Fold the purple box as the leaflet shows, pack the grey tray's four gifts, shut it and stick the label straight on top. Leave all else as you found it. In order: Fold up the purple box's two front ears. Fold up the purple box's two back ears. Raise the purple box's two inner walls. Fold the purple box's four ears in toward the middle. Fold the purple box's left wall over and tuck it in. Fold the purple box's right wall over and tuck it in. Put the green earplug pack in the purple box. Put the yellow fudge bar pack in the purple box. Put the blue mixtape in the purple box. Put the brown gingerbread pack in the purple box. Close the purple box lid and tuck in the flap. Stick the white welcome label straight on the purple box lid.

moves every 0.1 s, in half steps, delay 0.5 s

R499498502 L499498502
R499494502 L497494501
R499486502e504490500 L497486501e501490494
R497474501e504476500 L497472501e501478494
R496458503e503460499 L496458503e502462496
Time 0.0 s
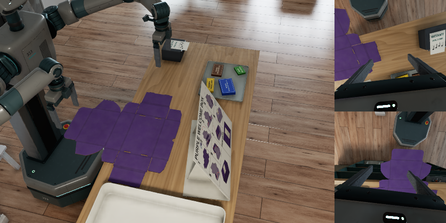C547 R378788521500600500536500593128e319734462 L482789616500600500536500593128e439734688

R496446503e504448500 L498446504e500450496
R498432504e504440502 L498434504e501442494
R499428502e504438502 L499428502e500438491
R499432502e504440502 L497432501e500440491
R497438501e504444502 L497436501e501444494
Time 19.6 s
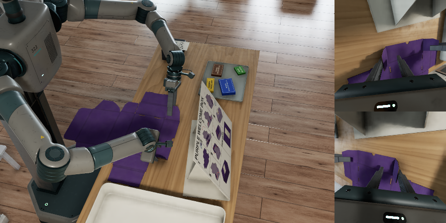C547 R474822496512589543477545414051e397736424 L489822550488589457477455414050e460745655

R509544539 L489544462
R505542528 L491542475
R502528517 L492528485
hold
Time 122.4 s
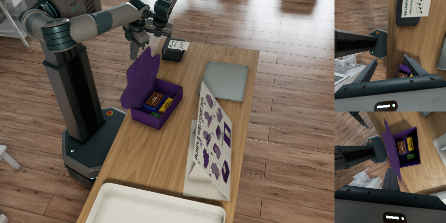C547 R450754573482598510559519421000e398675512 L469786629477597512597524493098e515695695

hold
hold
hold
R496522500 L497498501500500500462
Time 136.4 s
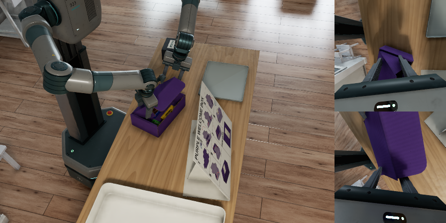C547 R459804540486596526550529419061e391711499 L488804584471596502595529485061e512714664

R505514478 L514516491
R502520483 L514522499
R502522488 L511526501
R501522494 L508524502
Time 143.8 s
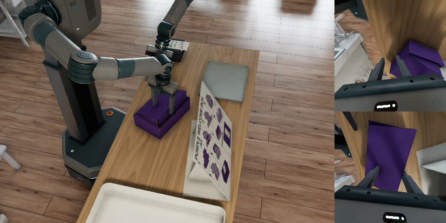C547 R480809547497600500583502444082e411711511 L467806596467581451594528482042e516726709

R503526495 L571482618505474537500
R501492494 L571482618505474537500e447496603
R495456493489498483500 L572482616505472537500
R470432493495498488500 L572482616503472536500
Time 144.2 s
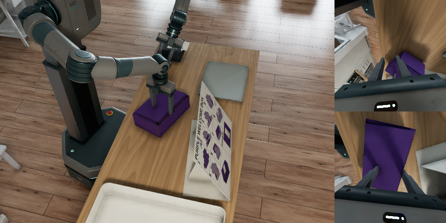C547 R480811548499600500583500444085e411711511 L478802615459575448589546496042e509726734

R436424497502498501500 L572480616504472534500
R406428497507500508500 L568478618504474534500
R392444498509500512500e436464463 L568480618506474535500
R417466498508500511500 L571482618505474537500
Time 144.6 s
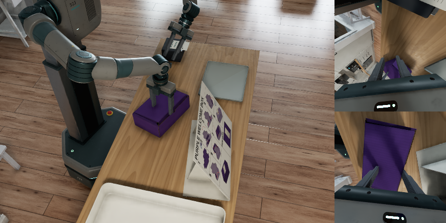C547 R480810548501600499583498444084e410709510 L490800634452567443577563510042e500726752

R452482497 L573484617505474537500
L574488615505474537500
L571498613504474534500e493502508
R496498500 L552530597504478527500
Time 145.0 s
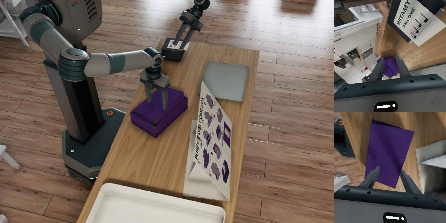C547 R470799548501600499583498445075e400702504 L503797653449559437561576523042e493726763

L530564575503484520500
L509582546
L497580523
L495556509
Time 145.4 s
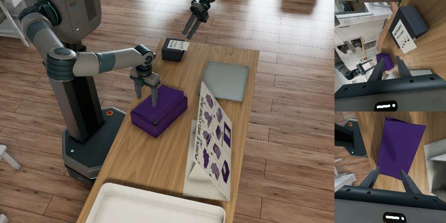C547 R463796547498600501583503445075e397700503 L515794672448550431539586532042e489726768

hold
hold
hold
L496498500
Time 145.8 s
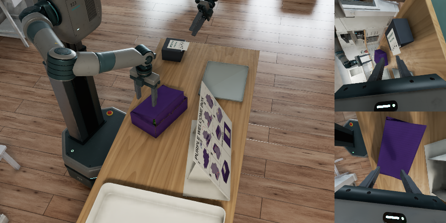C547 R462796547497600501583503445075e396700503 L521804684449545427527589536042e490729766

L496498500
hold
hold
hold
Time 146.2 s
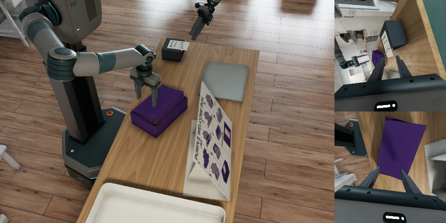C547 R462796547497600502583503445075e396700503 L521809685449545427526589536042e491731765

hold
R497500496 L496496498
R497502496
hold
R496500498
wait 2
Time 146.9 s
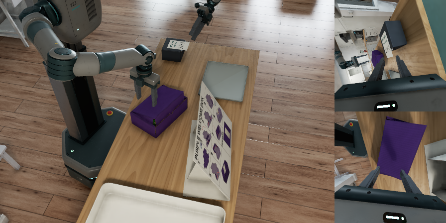C547 R462796547497600501583503445075e397700503 L520809685449545427527589537042e491731765

R534504505499506497460
R572512509497510496460
R601524516497514496460
R606532519497516496500
R582540517
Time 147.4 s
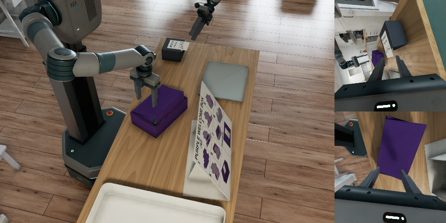C547 R462797547497600502583503445075e396701502 L520809684449545427527589537042e491731765

R550544513
R521542507
R506538501499502497500
R500534500
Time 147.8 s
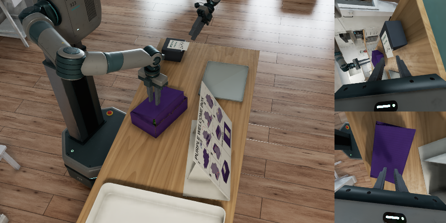C547 R476800549498600501579502439027e407704508 L520809685449545427527589537042e491731765

R500534500
R500534500e511518508
R500532500
R498532499
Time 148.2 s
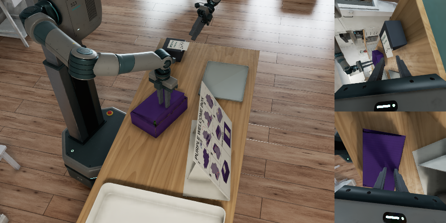C547 R482807550499600500578501437028e412709512 L520809684449545427527589537042e490731765

R497530501
R496522500
hold
hold
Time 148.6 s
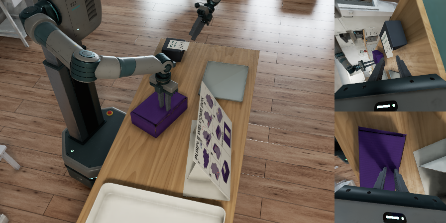C547 R483812550500600500577500436027e413712513 L520809684449545427527589537042e491731765

hold
hold
hold
hold
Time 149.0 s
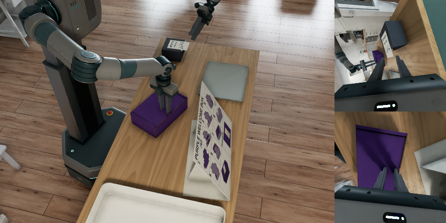C547 R483814550500600500577500436027e414713513 L520809685449545427527589537042e491730765

L486510476
L472522455
L464528444
L468524451
L477516467
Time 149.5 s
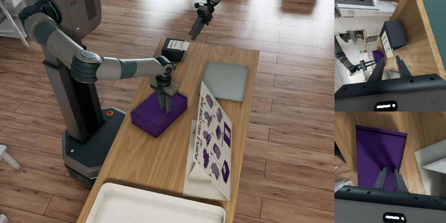C547 R483815550499600500577501437027e414714513 L520809685449545427527589537042e491731764

hold
hold
hold
Le497508501
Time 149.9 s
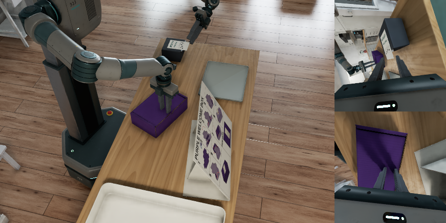C547 R483815550499600500577501437027e414714513 L516813678449545427527589537042e491732763

hold
hold
hold
hold
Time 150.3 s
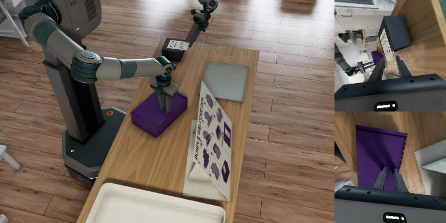C547 R483815550499600500577501437027e414714513 L514814676449545427527589537042e492733763

L498498499500500500460
L498498499500500500460
L498498499500500500463
hold
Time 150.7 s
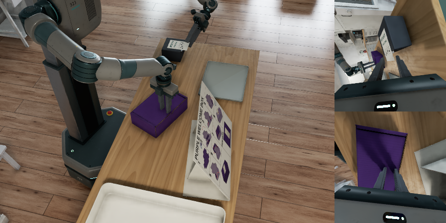C547 R483815550499600500577501437027e414714513 L514814675449545427527589537042e491734763

hold
hold
R497498501498498499500
R496480500
R480452498
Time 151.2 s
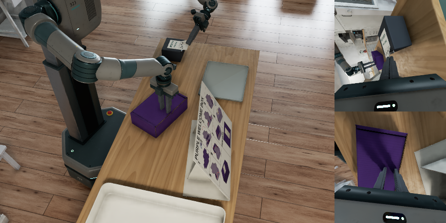C547 R483815550499600500577501437027e414714513 L514814676449545427526589537001e491734763

R462424495501498498500
R433420493502498501500 L498500499501500498500
R412430491
R398444491503500504500e432454458
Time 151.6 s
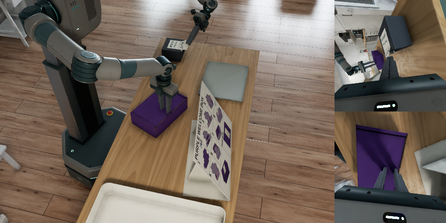C547 R483814550499600500578501437027e414713513 L514814676449545427526589537001e491734764

R398452491504500505500
R422466492
hold
hold
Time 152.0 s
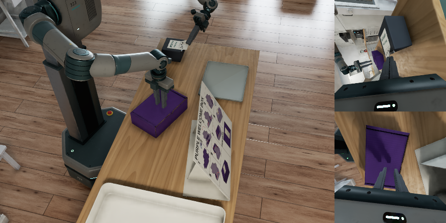C547 R475803549500600500578500438027e406706508 L514814676449545427525590537001e491734764

hold
hold
L500456500
L500412500
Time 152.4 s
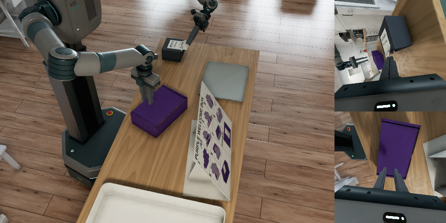C547 R462797548498600502578502438027e396700503 L514814676449545427526589537001e491734764

L499374493501502498500
L492368477501504498500
L482394440500508500500e506472497
L473428406500510500500e532492465
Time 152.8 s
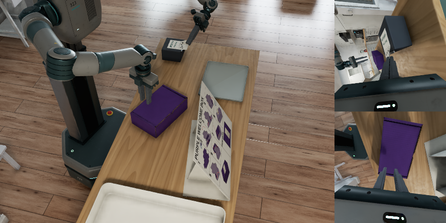C547 R461797548497600502578503438027e396700502 L514813676449545427525589537001e491734764

L468462378499514502500e551506439
L465482367500514500500e559516425
L463492362498514499500e562518415
L460496363498514499500
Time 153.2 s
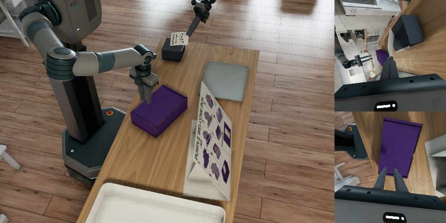C547 R461797548497600502578503438027e396700502 L514794672448546428527589537000e488727769

L460496363498514499500
L460498363500514500500
L461498361500514500500
L464498360500514500500
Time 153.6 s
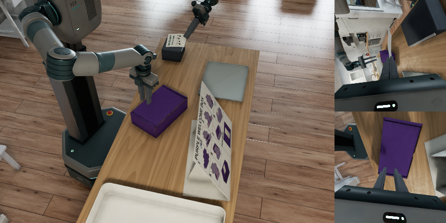C547 R462797548497600502578503438027e396700502 L509789652442546432529589535000e496728759

L463496362500514500500
L463498362500512500500
L461498361498512499500
L461498361498512499500
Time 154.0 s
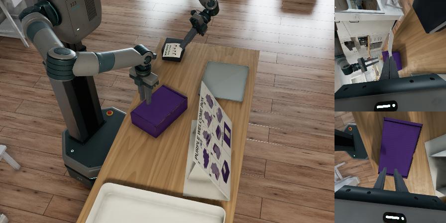C547 R461797548497600502578503438027e396700502 L503789630437545437532589532000e505732743

L461498361499514497500e516540356
L462498364501514498500e509536353
L463498362500514500500e501532346
L462498364500512500500e497520342
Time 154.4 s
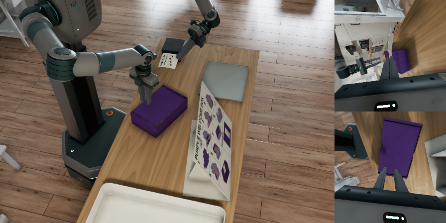C547 R461797548497600502578503438027e396700502 L498789608432545442534589529000e512736723

L462504364500512500500e488514337
R498500504 L466514370499512497500e475526341
R506514519 L479548396499510497500e461550361
R516532538500502500500 L494580426e456562388
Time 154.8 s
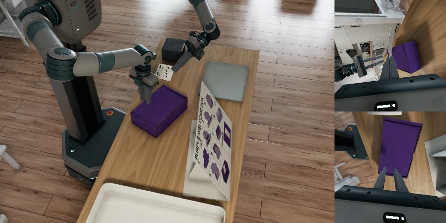C547 R461797548497600502578503438027e396700502 L492789585427545448537589526000e514741700

R523546554 L509590457
R526548557 L518580476
R519534544 L519568485
L516558488
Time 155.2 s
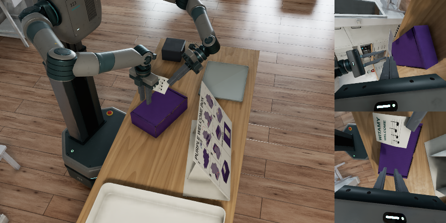C547 R461797549498600502578503438027e397700503 L487792564424545454539589523000e511745675

L507540492
L503520495
hold
hold
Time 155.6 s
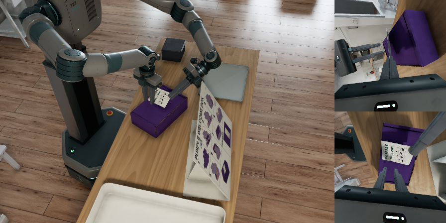C547 R466805556497600502578504437027e405705507 L489805558423545455539589523000e505753663

hold
hold
hold
hold
